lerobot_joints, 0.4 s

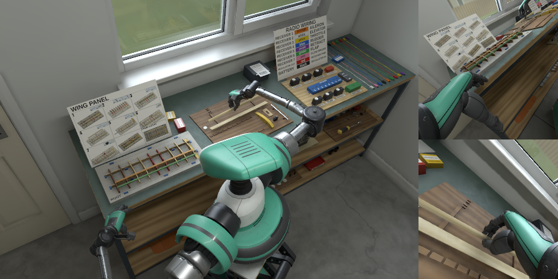R joints 92 110 -89 103 80 -49 20, 401 -600 922, 0 2 -100, 92 -39 -1, 4, tips 14 37 124, 24 55 126, 6 56 125, -10 41 58, -22 41 52. L joints 48 85 -58 118 124 -36 -43, 423 205 873, -4 -36 -93, -62 74 -26, 96, tips 15 12 123, 21 -106 124, 4 -106 125, -13 -107 122, -28 -104 102. Torso joints 223. Base. Camera -156 567 2106, 34 -57 -75, -84 -55 4
{"right_j1.pos": 91.7, "right_j2.pos": 110.4, "right_j3.pos": -88.5, "right_j4.pos": 103.1, "right_j5.pos": 80.1, "right_j6.pos": -49.4, "right_j7.pos": 20.3, "right_grip.pos": 4, "right_thumb_x.pos": 14.5, "right_thumb_y.pos": 36.7, "right_thumb_z.pos": 124.3, "right_index_x.pos": 23.9, "right_index_y.pos": 54.6, "right_index_z.pos": 125.6, "right_middle_x.pos": 6.5, "right_middle_y.pos": 55.9, "right_middle_z.pos": 125.4, "right_ring_x.pos": -9.6, "right_ring_y.pos": 40.7, "right_ring_z.pos": 57.6, "right_little_x.pos": -21.6, "right_little_y.pos": 40.7, "right_little_z.pos": 52.3, "left_j1.pos": 48.4, "left_j2.pos": 85.1, "left_j3.pos": -58.0, "left_j4.pos": 118.0, "left_j5.pos": 124.2, "left_j6.pos": -36.0, "left_j7.pos": -42.6, "left_grip.pos": 100, "left_thumb_x.pos": 15.0, "left_thumb_y.pos": 12.0, "left_thumb_z.pos": 123.1, "left_index_x.pos": 21.1, "left_index_y.pos": -105.7, "left_index_z.pos": 124.2, "left_middle_x.pos": 4.0, "left_middle_y.pos": -106.2, "left_middle_z.pos": 125.3, "left_ring_x.pos": -12.5, "left_ring_y.pos": -106.9, "left_ring_z.pos": 121.5, "left_little_x.pos": -28.1, "left_little_y.pos": -104.4, "left_little_z.pos": 102.2, "t1.pos": 222.5, "forward.pos": 0.0, "left.pos": 0.0, "turn_left.pos": 0.0}

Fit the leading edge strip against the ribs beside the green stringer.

{"right_j1.pos": 91.5, "right_j2.pos": 110.6, "right_j3.pos": -88.0, "right_j4.pos": 104.5, "right_j5.pos": 79.2, "right_j6.pos": -50.0, "right_j7.pos": 21.8, "right_grip.pos": 0, "right_thumb_x.pos": 16.6, "right_thumb_y.pos": 54.7, "right_thumb_z.pos": 117.8, "right_index_x.pos": 21.6, "right_index_y.pos": 44.9, "right_index_z.pos": 121.7, "right_middle_x.pos": 5.7, "right_middle_y.pos": 47.6, "right_middle_z.pos": 121.3, "right_ring_x.pos": -10.1, "right_ring_y.pos": 42.4, "right_ring_z.pos": 55.8, "right_little_x.pos": -21.4, "right_little_y.pos": 41.1, "right_little_z.pos": 51.5, "left_j1.pos": 48.4, "left_j2.pos": 85.1, "left_j3.pos": -58.0, "left_j4.pos": 118.0, "left_j5.pos": 124.3, "left_j6.pos": -36.0, "left_j7.pos": -42.6, "left_grip.pos": 100, "left_thumb_x.pos": 15.0, "left_thumb_y.pos": 12.0, "left_thumb_z.pos": 123.1, "left_index_x.pos": 21.1, "left_index_y.pos": -105.7, "left_index_z.pos": 124.2, "left_middle_x.pos": 4.0, "left_middle_y.pos": -106.2, "left_middle_z.pos": 125.3, "left_ring_x.pos": -12.5, "left_ring_y.pos": -106.9, "left_ring_z.pos": 121.5, "left_little_x.pos": -28.1, "left_little_y.pos": -104.4, "left_little_z.pos": 102.2, "t1.pos": 222.5, "forward.pos": -0.1, "left.pos": -0.1, "turn_left.pos": 0.0}
